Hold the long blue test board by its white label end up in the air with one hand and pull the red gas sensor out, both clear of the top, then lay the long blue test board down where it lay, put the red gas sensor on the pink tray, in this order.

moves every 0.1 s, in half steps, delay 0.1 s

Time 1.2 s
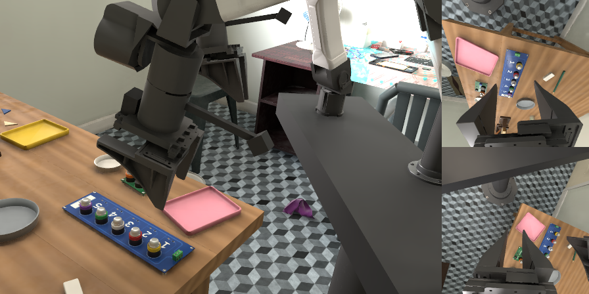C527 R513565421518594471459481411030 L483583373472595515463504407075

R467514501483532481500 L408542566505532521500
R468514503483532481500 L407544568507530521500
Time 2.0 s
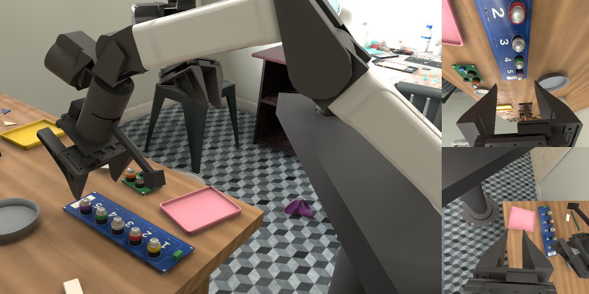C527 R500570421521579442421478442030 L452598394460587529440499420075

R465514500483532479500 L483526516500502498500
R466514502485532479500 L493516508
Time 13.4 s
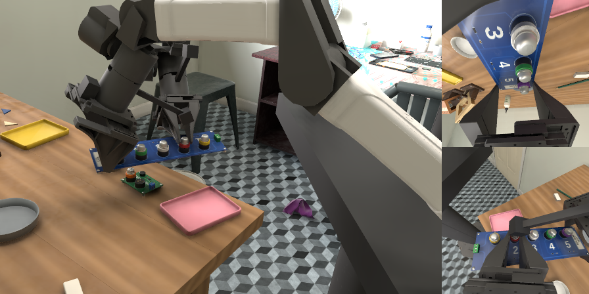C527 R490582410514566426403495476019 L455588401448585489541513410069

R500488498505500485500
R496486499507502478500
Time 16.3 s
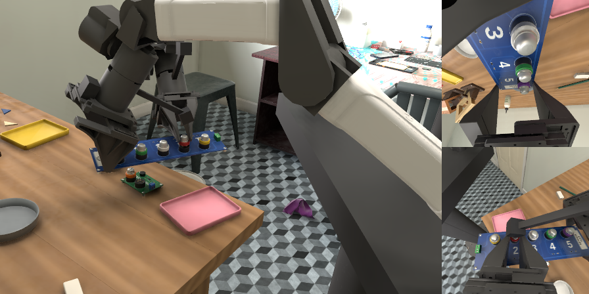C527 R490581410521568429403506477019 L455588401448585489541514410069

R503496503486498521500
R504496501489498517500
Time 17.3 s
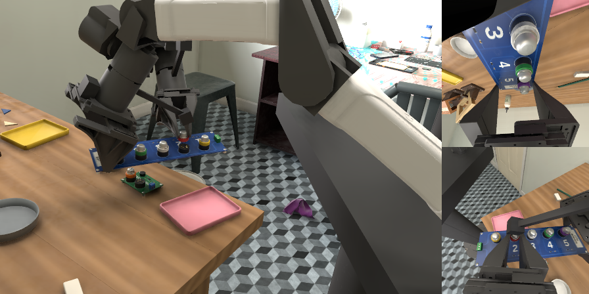C527 R490580411518566427403499476019 L455588401448585489540513409069

R500494500497500505500
R498494498504500491500
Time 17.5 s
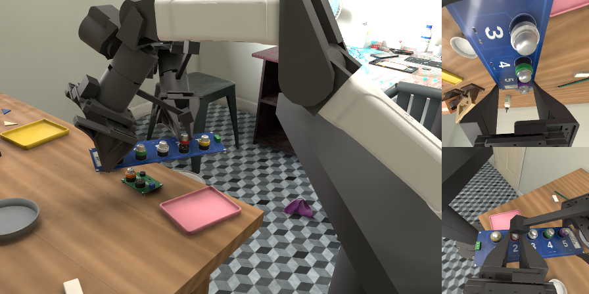C527 R490580411515565426403494476019 L455588401448585489540513409069

hold
R497498503503502495500
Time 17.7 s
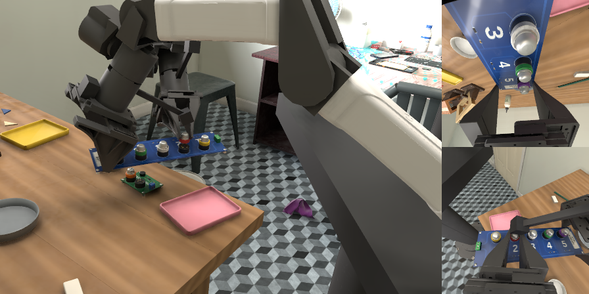C527 R490579411517566427403498476019 L455588401448585489540513409069

hold
hold
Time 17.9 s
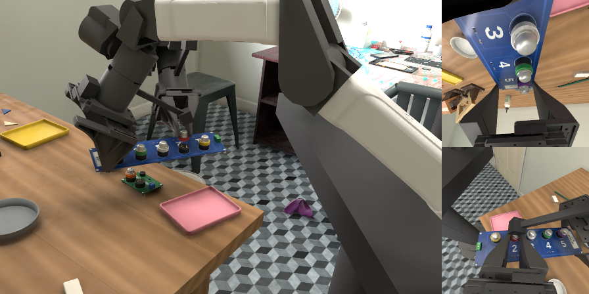C527 R490579411517566427403499476019 L455588401448585489540513409069

R499500506 L498502492496508501500
R497498513 L496502491497516503500
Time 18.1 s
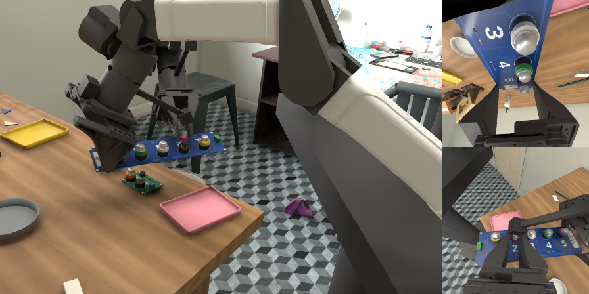C527 R490579411517566427403499476019 L455588401448585489540513409069

R494494518 L494502493498528502500
R492492518 L489494496499536504500
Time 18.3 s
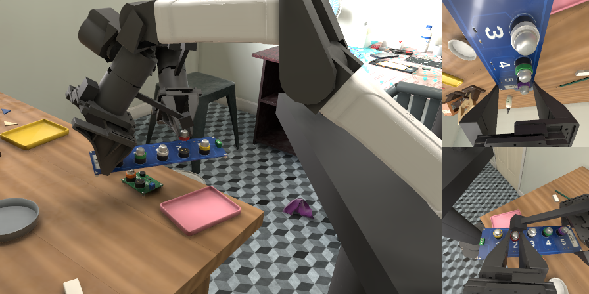C527 R490579412518566427403500476019 L455590400447585491534511406069

R494492512 L486490501499540506500
R497496505 L484488503502540508500
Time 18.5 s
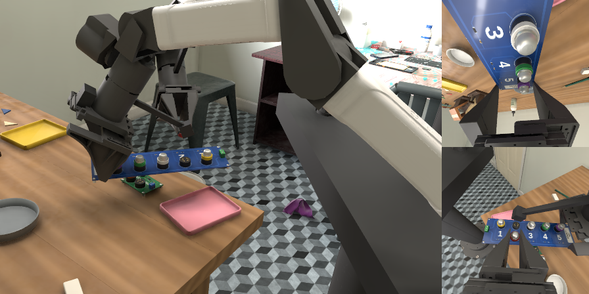C527 R489578414517566427403500476019 L454591399447585495524510404069

L484492502501542506500
L485498499499542504500
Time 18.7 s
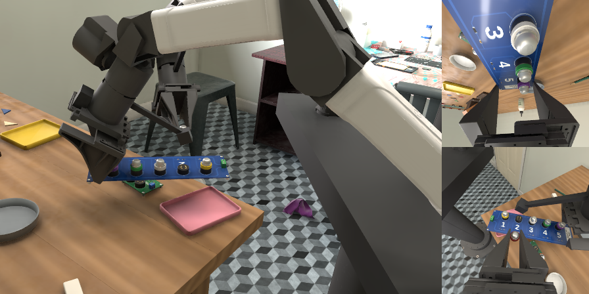C527 R489578414518566427403500476019 L453592399445584504507510401069

R498496500498500500500 L485500499497542505500
R498498500 L486504501497540505500
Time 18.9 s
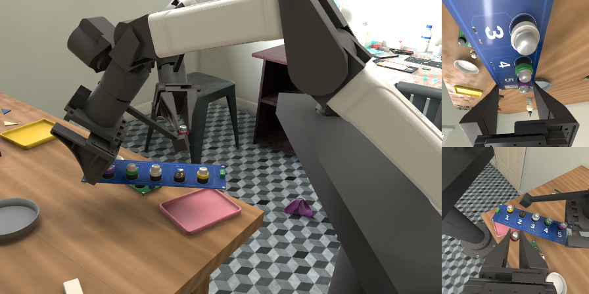C527 R489578414518566427403500476019 L452593399446584509496509400069

R507506492 L486510501497540503500
R515514482502498502500 L487518499494540501500
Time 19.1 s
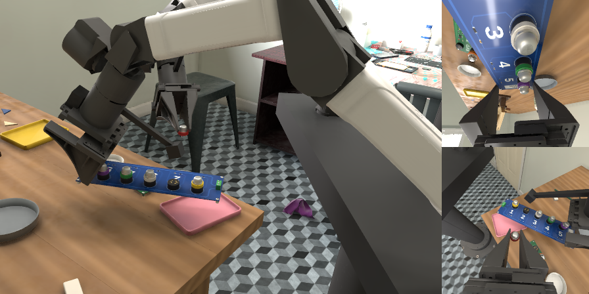C527 R489578414518566427403500476019 L451593399447583517479507402069

R528528471504498501500 L489522498494542501500
R540536458505498503500 L491522498494542501500
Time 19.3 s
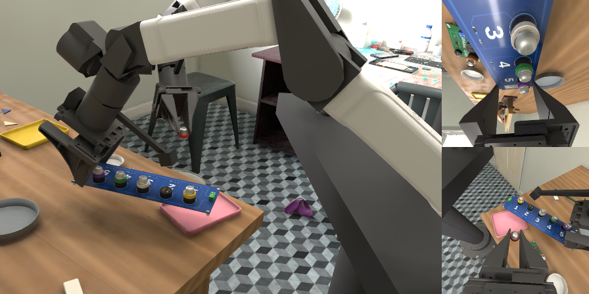C527 R491580412518567428403500476019 L450595399449583522466505406069

R543542455505498503500 L489524498494540501500
R538546459 L487528497494538501500
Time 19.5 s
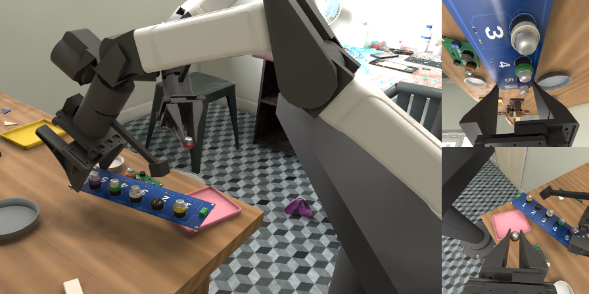C527 R495585408518568429403500475019 L449598399453584528453503412069

R528546467502500502500 L491536498497528503500
R521550477502500502500 L495544497498516500500
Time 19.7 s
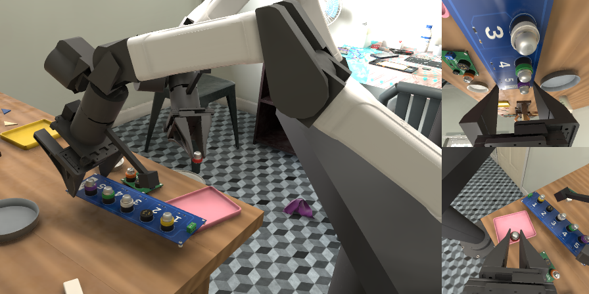C527 R498589404518569429403499475019 L448602399456584532442501418069

R515550484 L498538498
R512544491 L498528500
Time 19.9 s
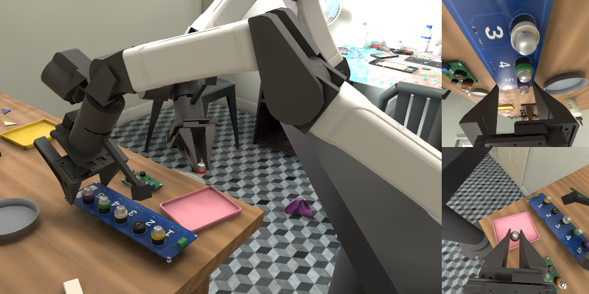C527 R500593402517569430403498475019 L448606399458584533439500421069

R507530496 L498518500
R506516499 L495516497
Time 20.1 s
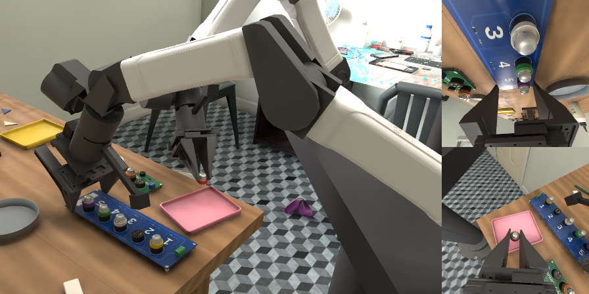C527 R500596401517569430403498475019 L448608399458584533439500421069

hold
R504506499 L502514498500500500510
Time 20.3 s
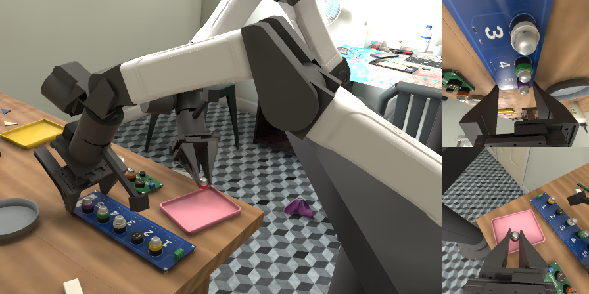C527 R501598401517569430403498475019 L447609399457584533439500421069

R502506500 L503514497
R502506500
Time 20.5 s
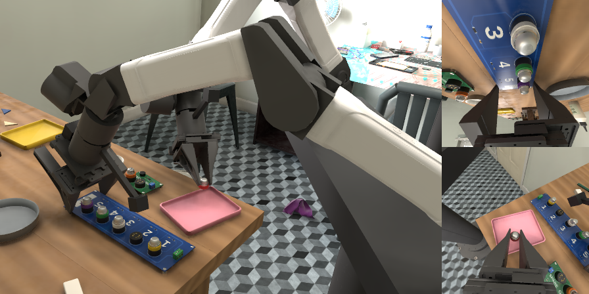C527 R501598401517569430403498475019 L447608399456583533439500421074

hold
L505514495
L505502497
L506490499
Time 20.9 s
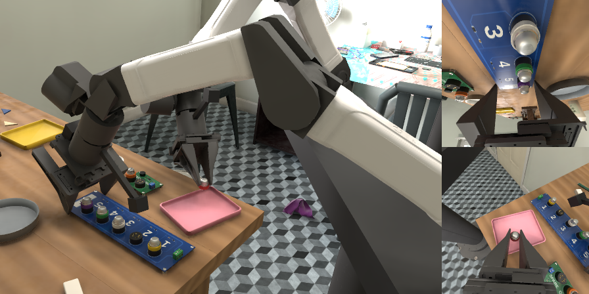C527 R501598401517569430403498475019 L447608399456583534439500421075

L503468495
L503444493
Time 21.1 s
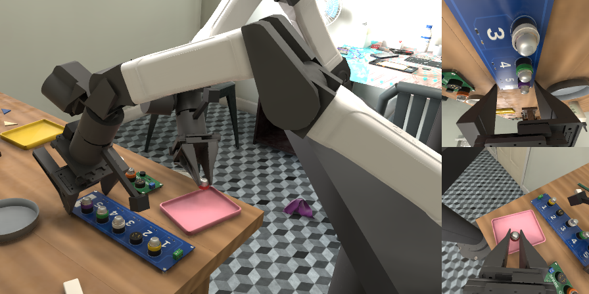C527 R501598401517569430403498475019 L448607398458584533439500421075

L510428492
L524422480
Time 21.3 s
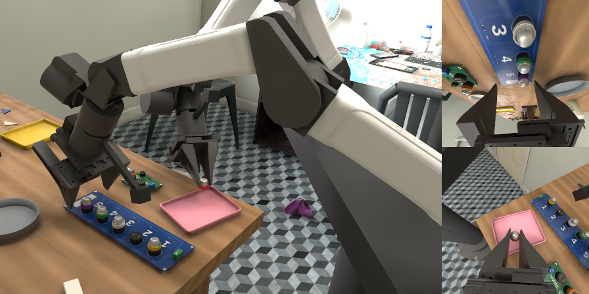C527 R501598401517569430403498475019 L449602398458585533439500421075

L544424466
L561428454
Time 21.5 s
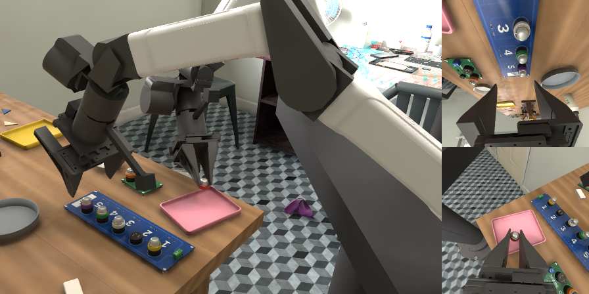C527 R501598401517569430403498475019 L451596396457584533439500421075

L567438450
L562446455
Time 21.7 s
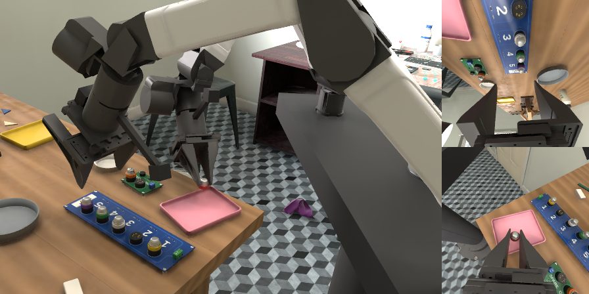C527 R501598401517569430403498475019 L459587390457584533439500421075

L546462467
L533474480
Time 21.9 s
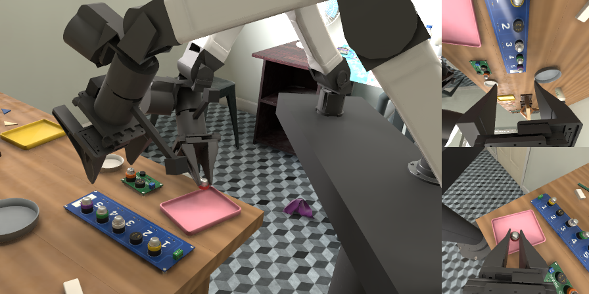C527 R501598401517569430403498475019 L464584386457584533439500421075

L516486490
hold
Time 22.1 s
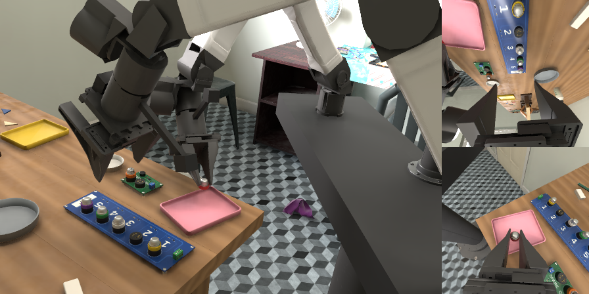C527 R501598401517569430403498475019 L466583385457584533439500421075

hold
hold
R503518497500500498500
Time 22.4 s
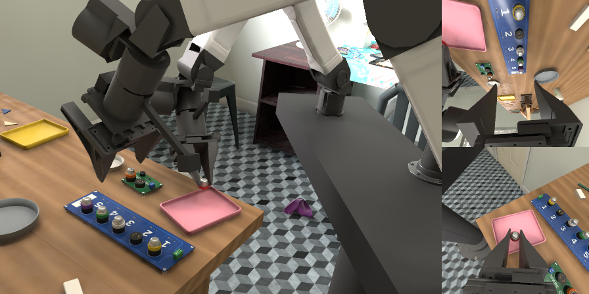C527 R501598401517569430403498475019 L466583385458584533439500421075

R503530497
R505534497497500497500
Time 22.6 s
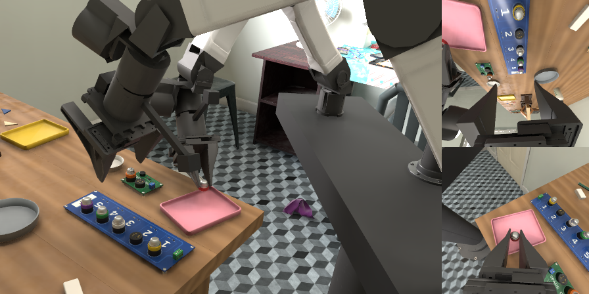C527 R501600400517569430403499475019 L466583385458584533439500421075

R506530499
R505524497
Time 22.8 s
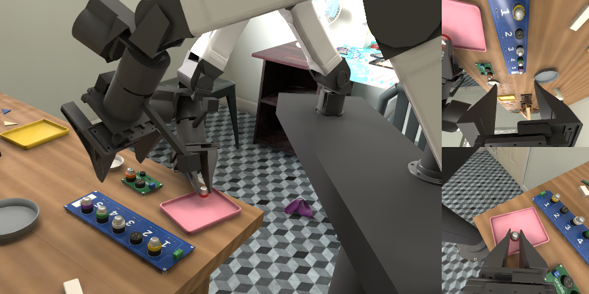C527 R501603400518568429403499475019 L466583385458584533439500421075

R503520497
hold
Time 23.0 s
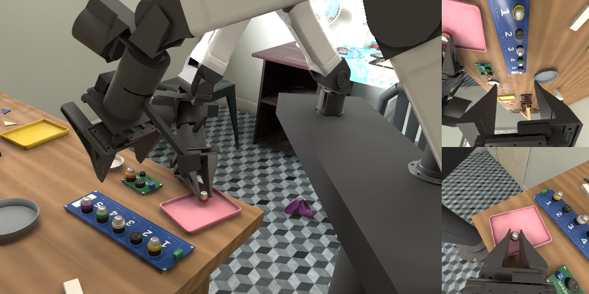C527 R501605400518568429403499475019 L466583385458584533439500421075

R504510499500500498514
hold
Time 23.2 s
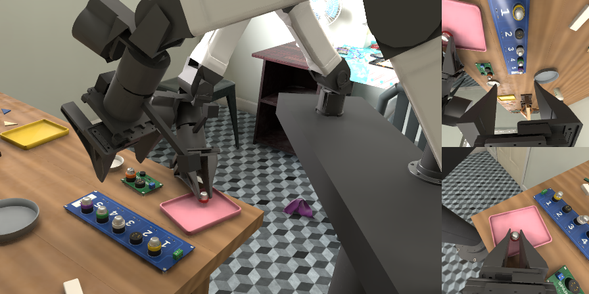C527 R501605400518568429403499475028 L466583385458584533439500421075

hold
hold
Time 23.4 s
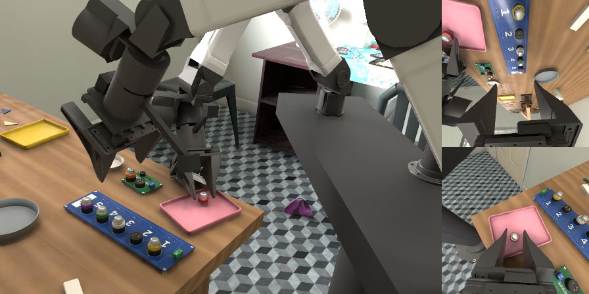C527 R501604400517568429403499475033 L466583385458584533439500421075

hold
hold
